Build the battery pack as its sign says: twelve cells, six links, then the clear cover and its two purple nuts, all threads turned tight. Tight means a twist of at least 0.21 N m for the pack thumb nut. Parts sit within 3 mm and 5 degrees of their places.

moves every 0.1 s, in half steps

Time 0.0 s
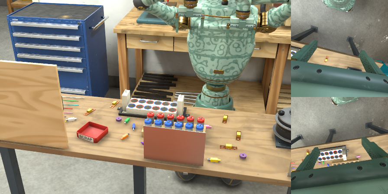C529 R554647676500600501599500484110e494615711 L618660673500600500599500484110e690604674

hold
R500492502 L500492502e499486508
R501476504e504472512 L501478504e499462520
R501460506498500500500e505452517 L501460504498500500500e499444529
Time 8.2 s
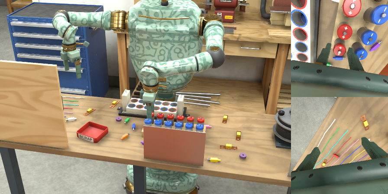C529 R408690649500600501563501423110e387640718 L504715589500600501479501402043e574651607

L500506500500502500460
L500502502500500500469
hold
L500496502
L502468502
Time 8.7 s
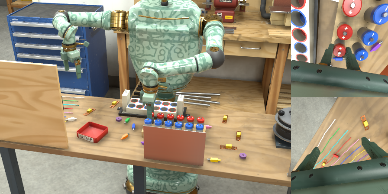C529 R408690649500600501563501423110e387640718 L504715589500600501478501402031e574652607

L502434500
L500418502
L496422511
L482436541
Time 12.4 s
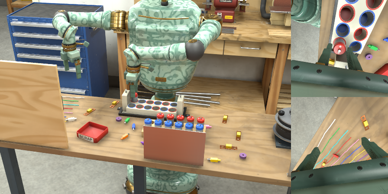C529 R408690649500600501563501423110e387640718 L484711635500600500478500402038e552643612

L506430485
L512444460
L522462422
L530482394
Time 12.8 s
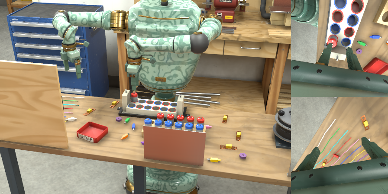C529 R408690649500600501563501423110e387639718 L487699625500600500478500402038e557636610

L534500383
L534512381498500500505e541530487
L534516381
L534520381
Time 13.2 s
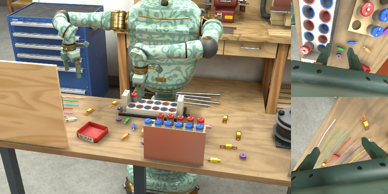C529 R408690649500600501563501423110e387640718 L494700600500600501478501402043e566641607

L534524381
L529524392
L523522413
L515514445
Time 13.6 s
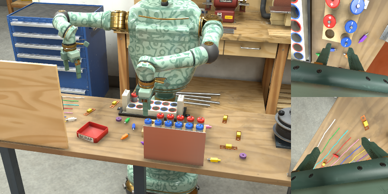C529 R408690649500600501563501423110e387640718 L501705578500600501478501402043e566646607

L506506477
hold
hold
hold
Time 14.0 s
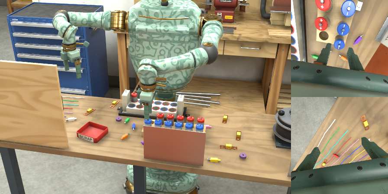C529 R408690649500600501563501423110e387640718 L502706575500600500478500402043e566647607

hold
hold
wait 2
L500518502
L498534502
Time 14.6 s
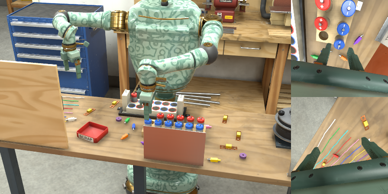C529 R408690649500600501563501423110e387640718 L501707575500600500478500402043e566648607

L498540502
L500532500
L502524502
L500514500500500500460
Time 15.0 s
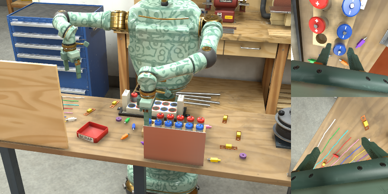C529 R408690649500600501563501423110e387640718 L501715575500600500478500402043e565652608

L500506500500500500460
L500502502500500500469
hold
L500496502
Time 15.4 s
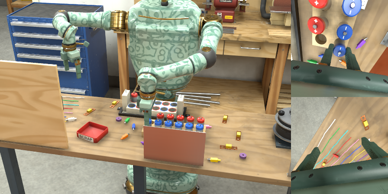C529 R408690649500600501563501423110e387640718 L501715575500600500478500402031e565652608

L500472502
L500442500
L502424500
L499422506
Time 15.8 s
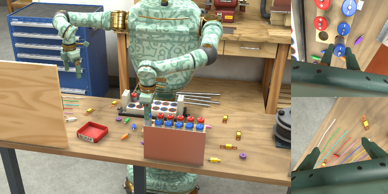C529 R408690649500600501563501423110e387640718 L501706575500600500478500402031e566647607

L490436526
L480454550
L468462578
L461464599
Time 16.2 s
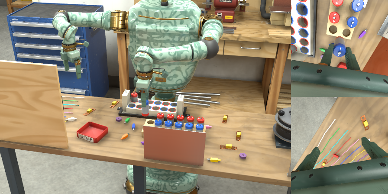C529 R408690649500600501563501423110e387640718 L497695585500600500478500402031e566640607

L457468610
L455472613
L455476611
L456482606
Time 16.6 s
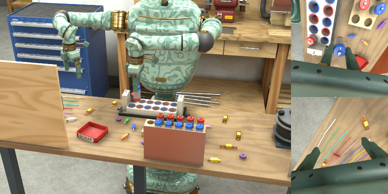C529 R408690649500600501563501423110e387640718 L487689608500600500478500402031e560633609

L466494589
L476508565
L487534534
L496560513
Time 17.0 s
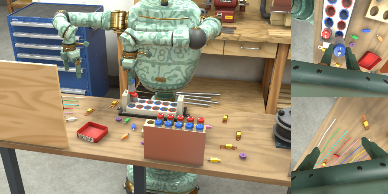C529 R408690649500600501563501423110e387640718 L482691622500600500478500402031e553632612

L500568500
L500562500
L500536500
hold
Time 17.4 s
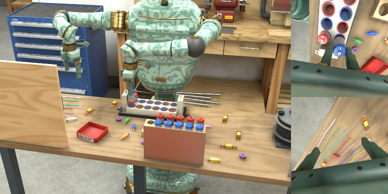C529 R408690649500600501563501423110e387640718 L481704622500600500478500402031e552641611

hold
hold
hold
L500508502
L500520502
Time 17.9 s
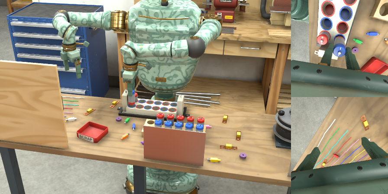C529 R408690649500600501563501423110e387640718 L482705622500600500478500402031e553641611

L500528500
L500532500
L500534502
L500532502
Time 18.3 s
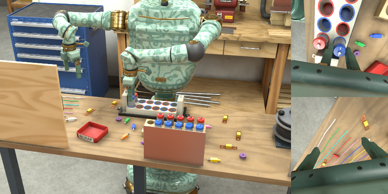C529 R408690649500600501563501423110e387640718 L481712622500600500478500402031e552646612

L502524500
L502514500
hold
L500502502
hold
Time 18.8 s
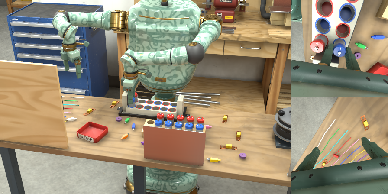C529 R408690649500600501563501423110e387640718 L482715622500600500478500402031e552648612

hold
L500502502500500500510
L500502502500500500507
hold
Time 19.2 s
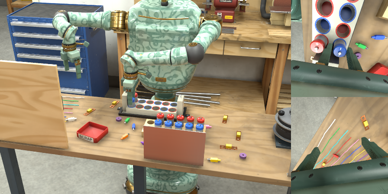C529 R408690649500600501563501423110e387640718 L481715622500600500478500402038e552648612

hold
L500484500
L500458500
L505440495
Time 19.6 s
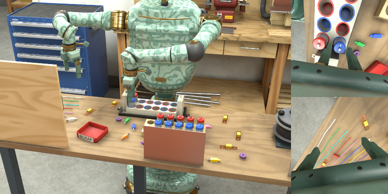C529 R408690649500600501563501423110e387640718 L481710622500600500478500402038e552646612

L510436488
L523448466
L540464435
L555482412
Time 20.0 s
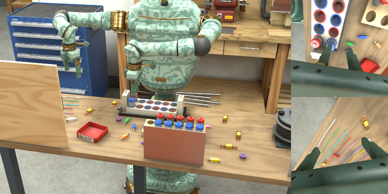C529 R408690649500600501563501423110e387640718 L488700612500600500478500402038e558639609

L561496401
L561506401500500500505
L561512401
L561518401
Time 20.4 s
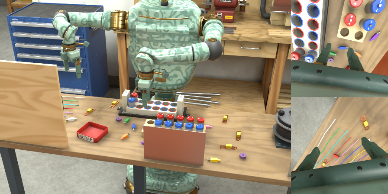C529 R408690649500600501563501423110e387640718 L501702590500600500478500402043e570642606

L561520403
L553520414
L543516430
L528512457
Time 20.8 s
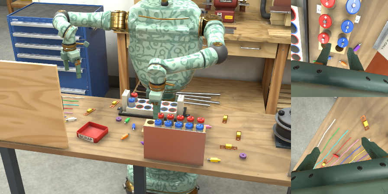C529 R408690649500600501563501423110e387640718 L512706573500600501478501402043e576646606

L511504482
hold
hold
hold
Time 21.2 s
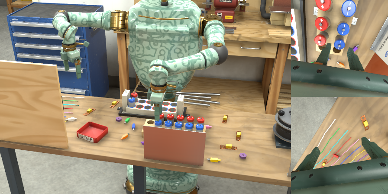C529 R408690649500600501563501423110e387640718 L512706572500600500478500402043e576647606

L500516500
L498534502
L498540502
L500534500
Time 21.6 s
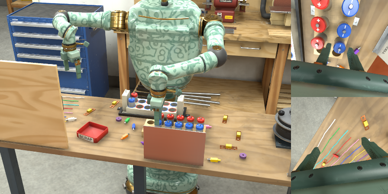C529 R408690649500600501563501423110e387640718 L512713572500600500478500402043e576650606

L500524502
L500514500500500500460
L500506502500500500460
L500502502500500500467
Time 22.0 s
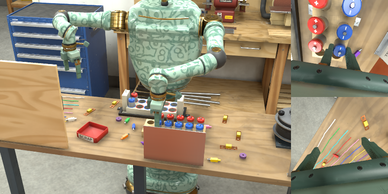C529 R408690649500600501563501423110e387640718 L512715572500600500478500402031e575652606

hold
L500496502
L500472502
L500440502
L501418504
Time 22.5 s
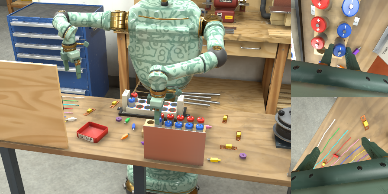C529 R408690649500600501563501423110e387640718 L512710573500600500478500402031e576649606

L498410514
L489418542
L480430574
L473444598
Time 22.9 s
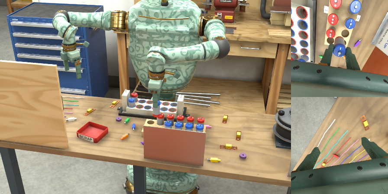C529 R408690649500600501563501423110e387640718 L510693581500600500478500402031e578638605

L469456610
L466468617
L464478617
L466488619
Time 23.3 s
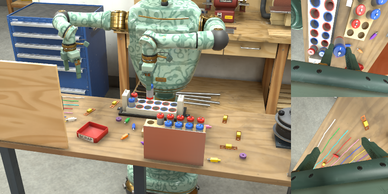C529 R408690649500600501563501423110e387640718 L502685604500600499478499402031e575630607

L466498619
L467512613
L470528602
L479548570
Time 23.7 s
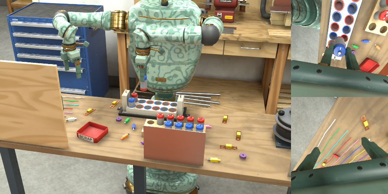C529 R408690649500600501563501423110e387640718 L495688628500600499478500402031e565626609

L490564536
L498568512
L501562504
L500536502
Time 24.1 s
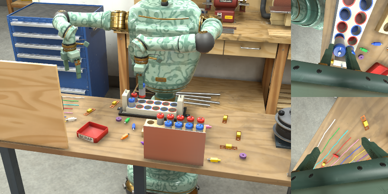C529 R408690649500600501563501423110e387640718 L494702632500600500478500402031e561635608

L500512502
hold
hold
L500508500
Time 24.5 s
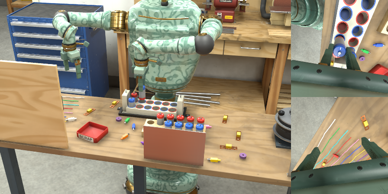C529 R408690649500600501563501423110e387640718 L494704632500600500478500402031e561637608

L500518500498500500500
L500526500
L500532500
L500534502
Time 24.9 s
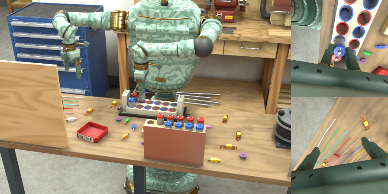C529 R408690649500600501563501423110e387640718 L494709632500600499478499402031e560640608

L502532502
L502524500
L500514500
hold
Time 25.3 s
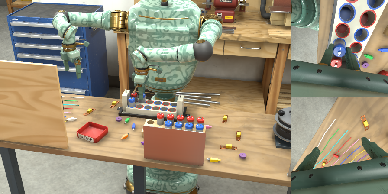C529 R408690649500600501563501423110e387640718 L494715632500600499478499402031e560644609

hold
L502502502500498500510
L502502502500498500507
hold
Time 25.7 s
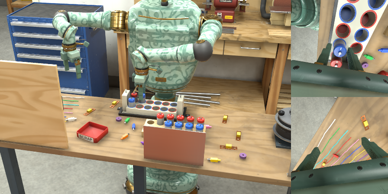C529 R408690649500600501563501423110e387640718 L494715632500600499479499402040e560644609

L500500500
L500494500
L500468500
L502438498e506464499
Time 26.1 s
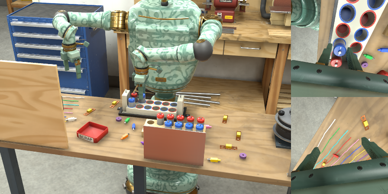C529 R408690649500600501563501423110e387640718 L494714632500600499479499402038e560642609

L508420485
L519422465
L532446432
L541472404
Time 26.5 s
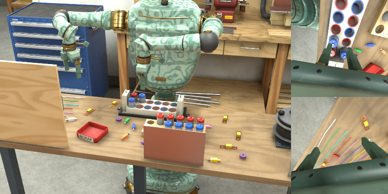C529 R408690649500600501563501423110e387639718 L498698624500600499479499402038e567633607

L549498391
L553516388502500500505
L551528388
L548536393
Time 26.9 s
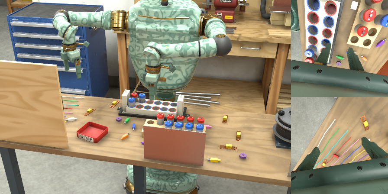C529 R408690649500600501563501423110e387639718 L509700601500600501479501402043e580638605

L540536410498500498500
L532528434
L517514465
L504506489
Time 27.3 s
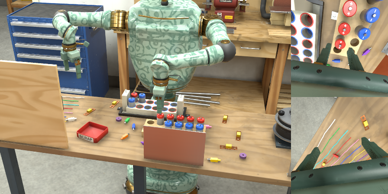C529 R408690649500600501563501423110e387639718 L516706586501600500479501402043e584644605

L500500500
hold
L500502500
L500516500
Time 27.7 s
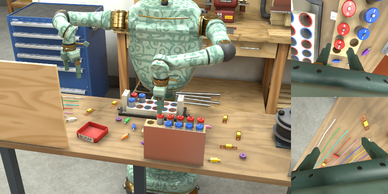C529 R408690649500600501563501423110e387639718 L515706586501600500479500402043e584644606

L498532502
L498538502
L500534500
L500524502
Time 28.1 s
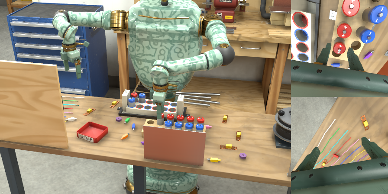C529 R408690649500600501563501423110e387639718 L515713586501600500479500402043e584648606

L500514502500500500460
L500506502500500500460
L500502500500500500464
hold
L500496500
